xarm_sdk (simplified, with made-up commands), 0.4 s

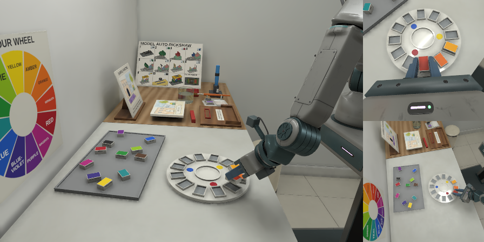R 528 194 63, 41 -52 -75, -78 -63 1, 24. Base. Camera 721 806 463, -6 -93 -37, -100 5 4
arm.set_servo_cartesian([528.5, 193.8, 63.2, 179.2, -41.4, -50.5])
arm.set_gripper_position(189)
base.move(0.0, 0.0, 0.0)

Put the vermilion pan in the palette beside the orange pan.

arm.set_servo_cartesian([527.6, 193.5, 54.8, 179.2, -41.1, -50.1])
arm.set_gripper_position(152)
